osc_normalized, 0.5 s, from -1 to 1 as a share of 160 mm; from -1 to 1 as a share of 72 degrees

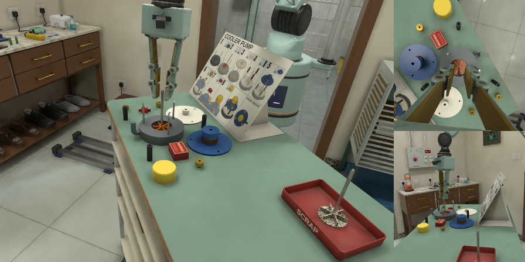R 769 -293 154, 12 1 -99, 9 -100 0, 26. Camera 1507 66 499, -82 -26 -50, -35 93 8

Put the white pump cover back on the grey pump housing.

[-0.005, 0.002, 0.183, -0.001, 0.024, 0.000, 0.52]
